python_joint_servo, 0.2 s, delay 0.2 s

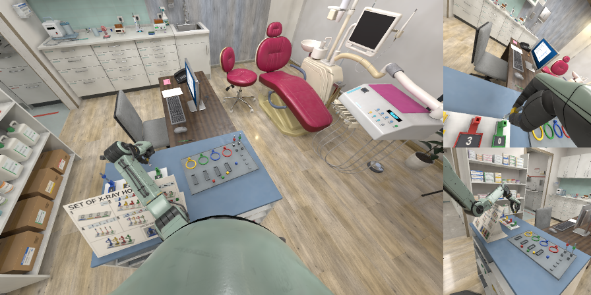R joints -47 30 85 -28 -88 42, 594 426 166, 2 0 -100, 100 -2 2, 1, tips 20 41 149, 21 69 150, 8 53 78, -13 51 69. Torso joints 746. Base. Camera 107 3 871, 64 2 -77, 3 -100 0
arm.servo_j([-0.815, 0.531, 1.489, -0.480, -1.538, 0.731])
arm.gripper.move(0.001)
arm.move_thumb(0.020, 0.041, 0.149)
arm.move_index(0.021, 0.069, 0.150)
arm.move_middle(0.008, 0.053, 0.078)
arm.move_ring(-0.013, 0.051, 0.069)
torso.move(0.746)
base.move(0.000, 0.000, 0.000)

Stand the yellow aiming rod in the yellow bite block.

arm.servo_j([-0.935, 0.613, 1.329, -0.422, -1.416, 0.672])
arm.gripper.move(0.000)
arm.move_thumb(0.020, 0.047, 0.147)
arm.move_index(0.022, 0.063, 0.148)
arm.move_ring(-0.013, 0.050, 0.070)
base.move(0.000, 0.000, -0.001)
